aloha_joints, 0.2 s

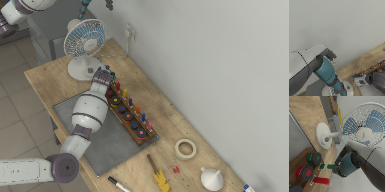R joints 63 17 -53 72 60 -41 -67, 896 67 138, 70 4 -71, 2 100 8, 2, tips 23 42 154, 24 74 156, 9 54 84. L joints 91 15 -35 79 37 -110 32, 817 92 581, 0 0 -100, -100 0 0, 119, tips 21 14 152, 30 -130 154, 6 -130 154. Torso joints 561. Base. Camera 283 -814 1371, 44 43 -79, 79 -60 12
[1.587, 0.267, -0.611, 1.377, 0.642, -1.917, 0.552, 1.00, 0.021, 0.014, 0.152, 0.030, -0.130, 0.154, 0.006, -0.130, 0.154, 1.091, 0.292, -0.926, 1.251, 1.039, -0.720, -1.164, 0.02, 0.023, 0.042, 0.154, 0.024, 0.074, 0.156, 0.009, 0.054, 0.084, 0.561, 0.000, 0.000, 0.000]

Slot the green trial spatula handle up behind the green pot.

[1.586, 0.267, -0.611, 1.377, 0.642, -1.917, 0.552, 1.00, 0.021, 0.013, 0.152, 0.030, -0.130, 0.154, 0.006, -0.130, 0.154, 1.088, 0.291, -0.927, 1.248, 1.041, -0.716, -1.168, 0.00, 0.024, 0.048, 0.153, 0.025, 0.068, 0.154, 0.009, 0.054, 0.085, 0.561, 0.000, 0.000, 0.000]
